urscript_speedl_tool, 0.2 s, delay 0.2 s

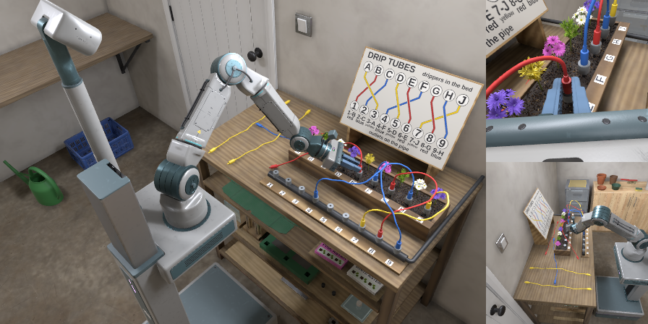R 309 1027 1050, 86 44 -25, -28 0 -96, 12. Base. Camera 1149, -6 68 73, 100 9 0

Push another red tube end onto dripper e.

speedl(in_tool([0.004, 0.000, -0.002, 0.00, 0.00, 0.00]), a=5)
rq_move(255)
set_base([0.000, 0.000, 0.00])
